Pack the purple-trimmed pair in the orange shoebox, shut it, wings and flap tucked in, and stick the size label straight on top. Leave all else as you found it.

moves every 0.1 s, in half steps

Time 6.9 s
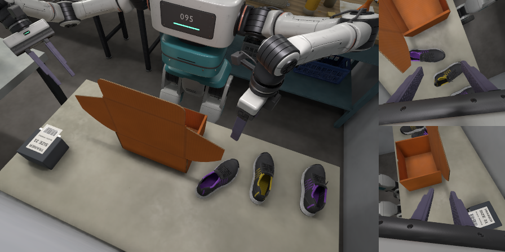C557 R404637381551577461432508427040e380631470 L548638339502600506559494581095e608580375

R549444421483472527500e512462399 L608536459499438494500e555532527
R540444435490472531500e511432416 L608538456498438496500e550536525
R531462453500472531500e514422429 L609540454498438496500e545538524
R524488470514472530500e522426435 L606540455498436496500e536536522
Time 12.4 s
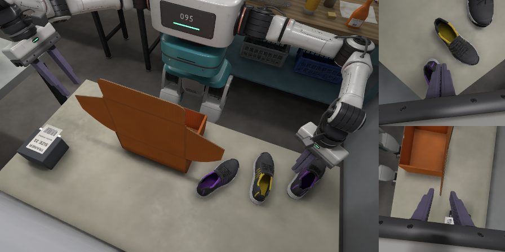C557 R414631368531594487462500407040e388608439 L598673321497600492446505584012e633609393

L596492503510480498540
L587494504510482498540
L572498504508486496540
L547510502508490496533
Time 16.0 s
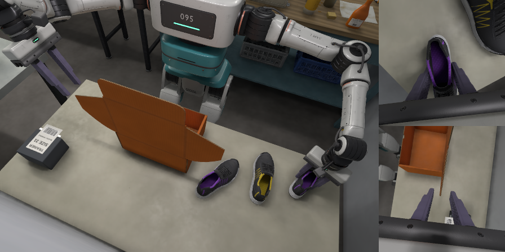C557 R415631367531594487462500407040e388608439 L617701321500600499434500575049e633613393

L471420513496512502500
L451414522496516502500
L432418530496520502500
L415430534496522502500
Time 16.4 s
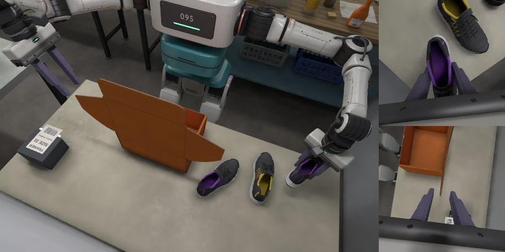C557 R415631368531594487462500407040e388608439 L607683326498600495444503582049e636612399

L404442536497524503500
L397454535499526502500
L390466531498526499500
L387478532498526499500
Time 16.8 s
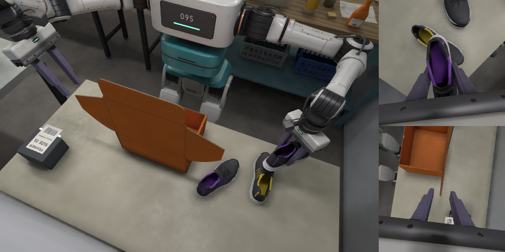C557 R415631368531594487462500407040e388608439 L587673333497600493458505591049e635611396

L387484532498526499500
L385488531497526497500e462462449
L385490531496528499500e453454444
L387488532496526499500
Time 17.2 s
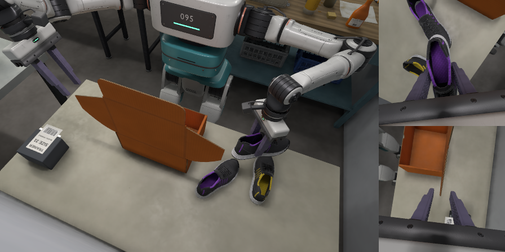C557 R414631367531594487462500407040e388608439 L559669340497600490480509598049e626604384

L387490535496526499500
L387490532496526499500
L385488533496526499500e416464442
L386490536496524499500e409464447
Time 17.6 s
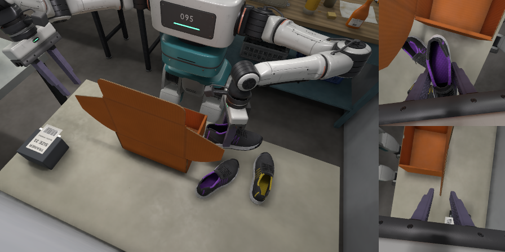C557 R415631367531594487462500407040e388608439 L533667348497599488500512599049e609597370

L389490536493524499500e406470454
L389492536493524499500e398474461
L389494536494522501500e394478468
L387496537493520502500e390482477
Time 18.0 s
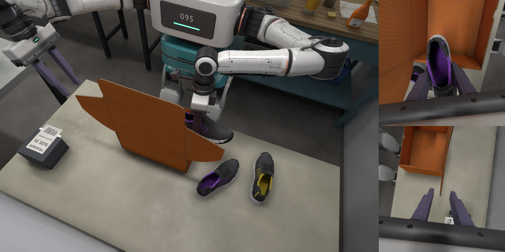C557 R415631367531594487462500407040e388608439 L511666355496599484516517597049e586590361

L387496537492520501500e388484486
L392498538492520501500e389488495
L396502537493518502500e395494502
L410502532493514502500
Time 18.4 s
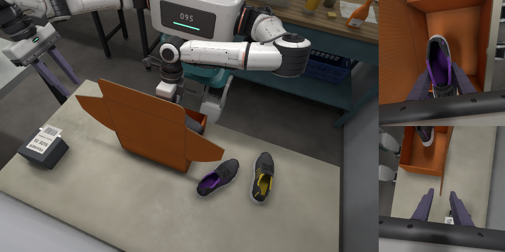C557 R414631367531594487462500407040e388608439 L484666365493597479532523592049e560588359

L431502524493510502500
L460500514496508502500
L485500506
hold
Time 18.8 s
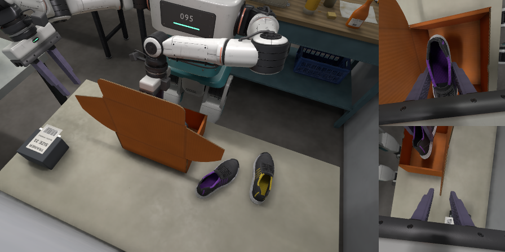C557 R414631368531594487462500407040e388608439 L474666369491597476537526589049e550588361

hold
hold
L498524493
L496552486
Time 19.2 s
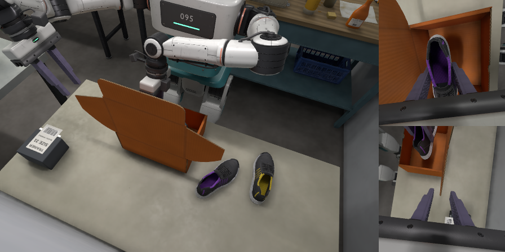C557 R415630368531594487462500407040e388608439 L474668368490597476537526589049e550589361

L494572482
L492578481
L492582481
L492578481
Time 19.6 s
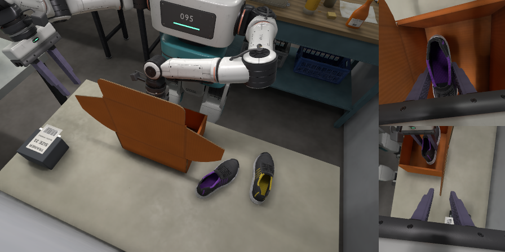C557 R414631368531594487462500407040e388608439 L472686364491597476537525589049e547599359

L493566484499500502500
L496552486
L496540489
L496534492500500500520e494514501
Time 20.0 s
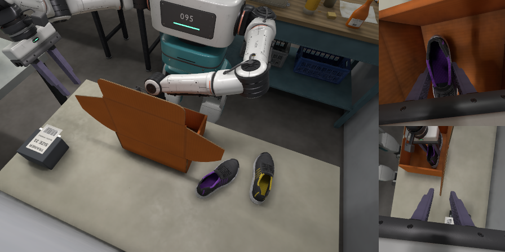C557 R414631367531594487462500407040e388608439 L471699360490597476537526589049e545607358

L498520496e490504502
Le500500500
hold
hold
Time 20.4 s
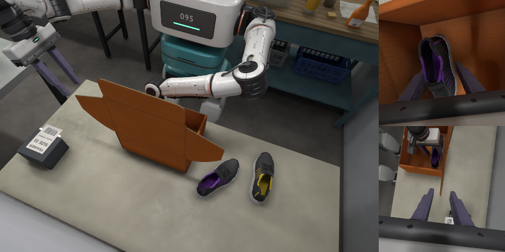C557 R414631368531594487462500407040e388608439 L470701360490597476537526589069e544608359

hold
hold
hold
L504470508
L506440515
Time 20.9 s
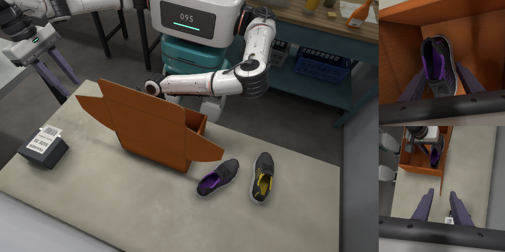C557 R414631367531594487462500407040e388608439 L471699361490597476537526589069e545606359

L508422519
L512416520501504498500
L517422514499522494500
L525436507495540491526
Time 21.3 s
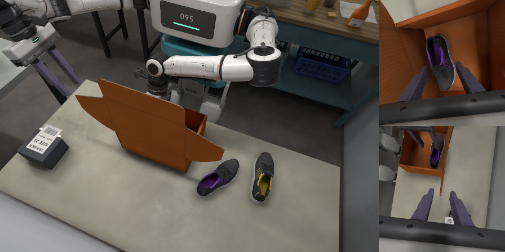C557 R414631368531594487462500407040e388608439 L474679365489597476548526584069e550596359

L542450493494552488500
L559460478496560486500
L572468465494564485500e585478500
L578476460491564485500
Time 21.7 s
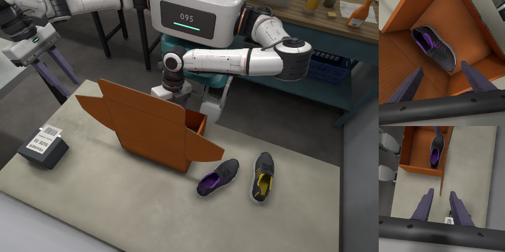C557 R415631367532594487462500407040e388608439 L486671360488597477579523557095e565590359

L579480456491564485500
L580484452491564485500
L581490447489564486500
L581494447489564486500
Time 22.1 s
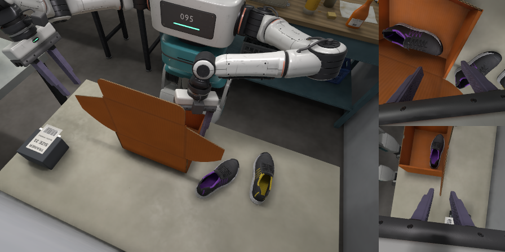C557 R414631367532594487462500407040e388608439 L506667348485596475599516504095e587591361

L582498446487564484500e590514529
L584502447486564486500e585516535
L583504449486562486500e584522540
L582506450486562486500e573526541
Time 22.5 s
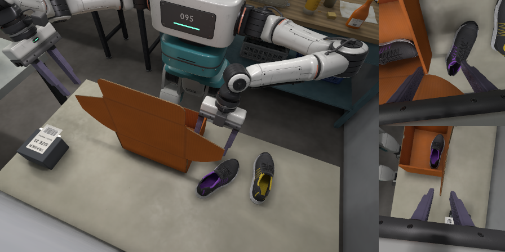C557 R415631368531594487462500407040e388608439 L524668337482595473590505456095e607596369

L572514453486562486500e558526537
L554522456484558487500
L531534466486548489500
L510538478489536491500
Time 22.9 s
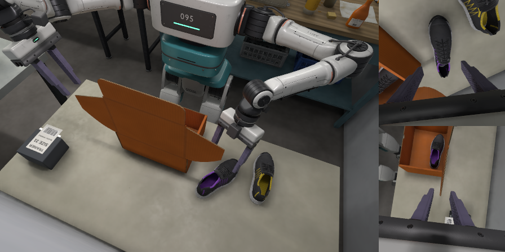C557 R415630368531594487462500407040e388608439 L534674328479594472565492425095e617601375

L502522488494520495500
L500506497
L500500500
hold
L498504499
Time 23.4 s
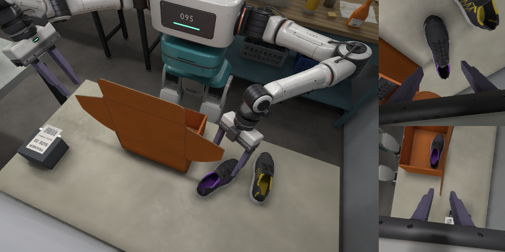C557 R414631368531594487462500407040e388608439 L534676327479593471561489421095e617602375

L495526493
L491550485
L486570479500502500500
L482578478e466518472
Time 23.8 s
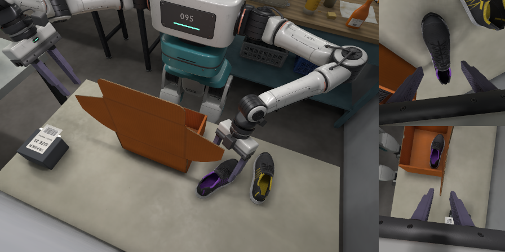C557 R414631368531594487462500407040e388608439 L533683325479593471561490421095e614605372

L484574479e465516474
L487564481
L489552486
L490540487500500500460
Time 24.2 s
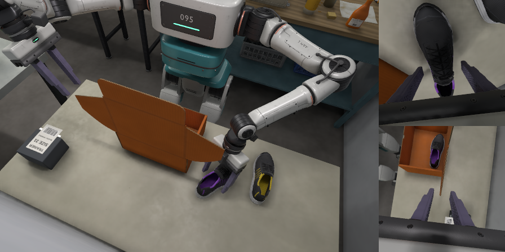C557 R414630367531594487462500407040e388608439 L529700320479593472560490421095e607609367

L493524492500500500460
L498508496500500500460
hold
hold
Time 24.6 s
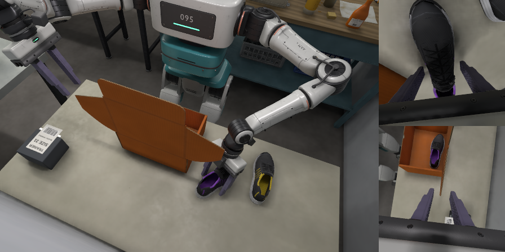C557 R414630367531594487462500407040e388608439 L528704319479594472560490421089e605610366

L500500500500500500460
L500500500500500500460
L500500500500500500490
L500500500500500500490
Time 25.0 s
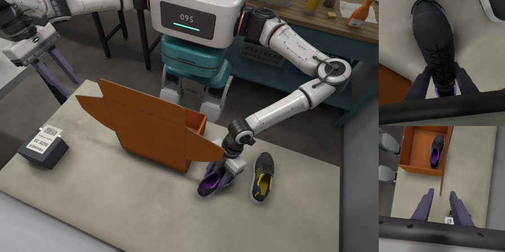C557 R414631367531594487462500407040e388608439 L528704319479594472560490421054e605610366

L500500500500500500490
L500500500500500500490
L500500500500500500490
L500500500500500500490
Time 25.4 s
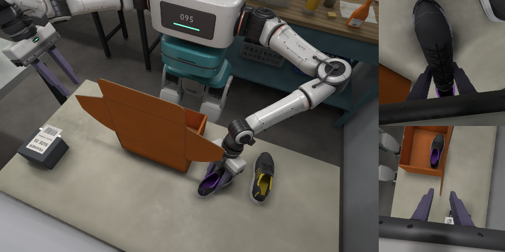C557 R414631368531594487462500407040e388608439 L528704319479594472560490421048e605610366

hold
hold
L500476503499494504500
L501452506498486512500
L504438514503470518500
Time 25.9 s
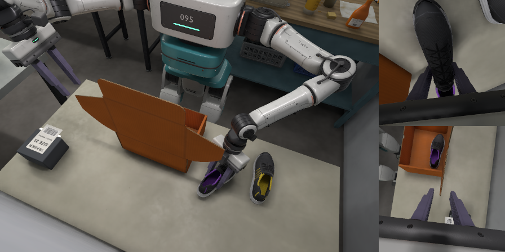C557 R414631367531594487462500407040e388608439 L529697320475592470567493426048e609609368

L510438529511456522500
L516442547517446517500
L521448560524442509500
L514448565527440501500e500474503
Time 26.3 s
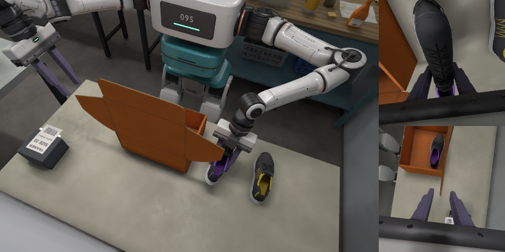C557 R415630368531594487462500407040e388608439 L532684331478594472592510461048e617607374

L506448566528440497500e480466489
L491444562526440493500e460462476
L478442559523438490500e442460466
L461446558519438487500e416450458
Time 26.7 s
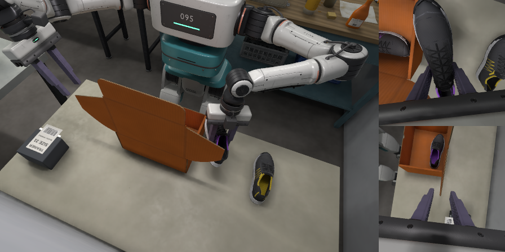C557 R415631367531594487462500407040e388608439 L530672344494598483599508509048e609599370

L445454558513438484500
L434464560505436484500
L427476562501436483500
L421484562497436485500e359460484
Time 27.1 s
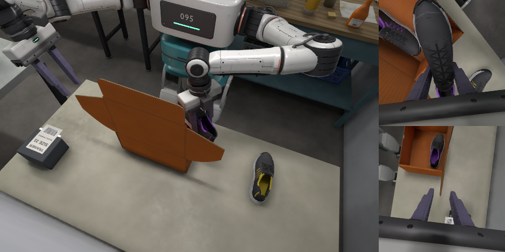C557 R414631367531594487462500407040e388608439 L515665358515598489583494555048e583588361

L418492563493436487500
L420500561490436487500
L422506561489440488500
L438508551489452488500
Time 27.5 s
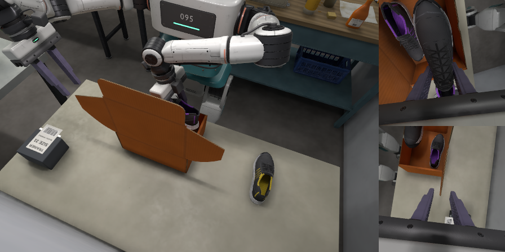C557 R414631367531594487462500407040e388608439 L499665370529595491552492585048e552584362

L454508538491464492500
L475504518496480499500
L493502505
L500500500
